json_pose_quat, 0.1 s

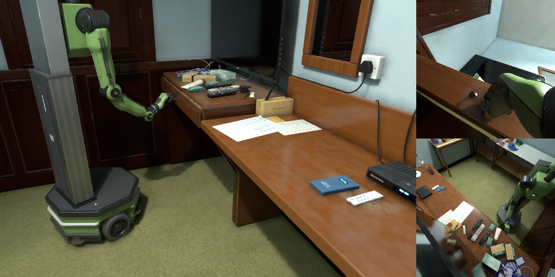R 547 -119 707, 96 -3 -27, 27 -1 96, 0, tips 19 50 121, 20 57 124, 6 46 121, -10 42 57. Base. Camera -608 -1572 1226, 66 64 -39, 70 -71 0
{"arm": {"position": [0.547, -0.119, 0.707], "rotation": [0.432, 0.572, 0.556, 0.421], "gripper": 0.000, "thumb": [0.019, 0.050, 0.121], "index": [0.020, 0.057, 0.124], "middle": [0.006, 0.046, 0.121], "ring": [-0.010, 0.042, 0.057]}, "base": [0.000, 0.000, 0.000]}

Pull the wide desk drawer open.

{"arm": {"position": [0.537, -0.123, 0.713], "rotation": [0.436, 0.569, 0.553, 0.424], "thumb": [0.022, 0.081, 0.099], "index": [0.019, 0.038, 0.115], "middle": [0.004, 0.037, 0.115], "ring": [-0.010, 0.042, 0.056]}, "base": [-0.036, 0.000, 0.032]}
